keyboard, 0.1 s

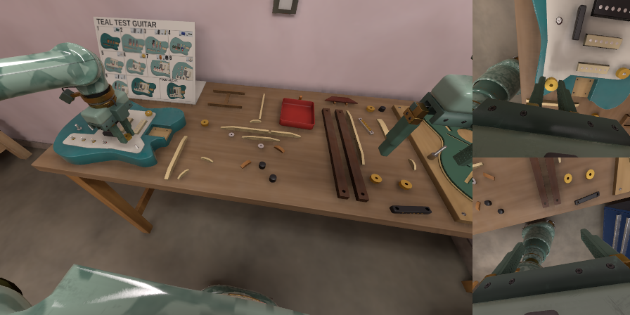R 317 239 198, 0 100 0, 98 0 -17, 110. L -332 398 396, 1 100 0, 28 0 96, 24. Base. Head 10 52. Camera 1360, 0 79 62, 100 0 0

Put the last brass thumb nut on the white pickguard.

L> f1 x24
